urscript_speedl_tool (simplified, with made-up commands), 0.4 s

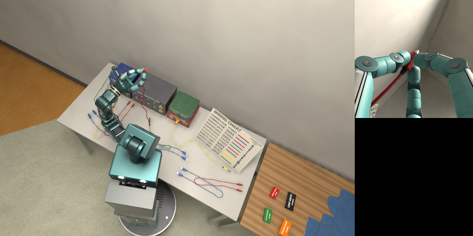R -100 871 695, 75 -63 18, -10 -38 -92, 9, tips 0 -15 152, 7 4 150, -13 7 152. Base. Camera 2449, 7 88 47, 100 -8 0

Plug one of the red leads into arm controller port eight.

speedl(in_tool([0.000, 0.000, 0.000, 0.00, 0.00, 0.00]), a=5)
rq_move(255)
set_thumb([0.000, 0.000, 0.000])
set_index([0.000, 0.000, 0.000])
set_middle([0.000, 0.000, 0.000])
set_base([0.000, 0.000, 0.000])
